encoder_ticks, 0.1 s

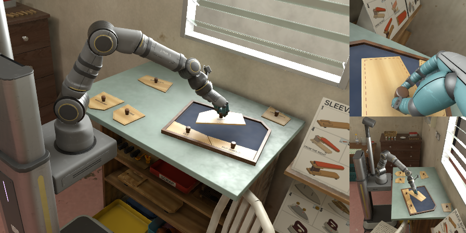R joints 52 18 12 100 -45 30 97, 440 -376 955, 43 -3 -90, -12 -99 -2, 6, tips 13 27 104, 13 52 105, 6 38 53. Torso joints 473. Base. Camera -567 -847 1588, 71 48 -52, 60 -80 8
2636,2247,2187,3189,1540,2389,3155,6,13,27,104,13,52,105,6,38,53,473,0,0,2048

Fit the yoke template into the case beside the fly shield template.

2570,2391,2139,2999,1460,2579,3372,0,14,35,102,14,45,103,6,37,53,473,0,0,2048
